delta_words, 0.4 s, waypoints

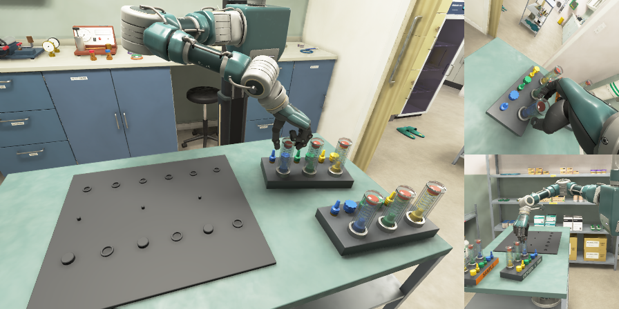R 171 361 583, 1 100 0, 98 -1 18, 43, tips 16 18 125, 24 75 125, 6 76 125, -10 40 66, -22 39 60. Base. Camera 501, 2 57 82, 100 -4 0

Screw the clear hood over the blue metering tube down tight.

R left 1 cw 1 close 10t499505500i500496500m500494500r500500500l500500500 B500500500
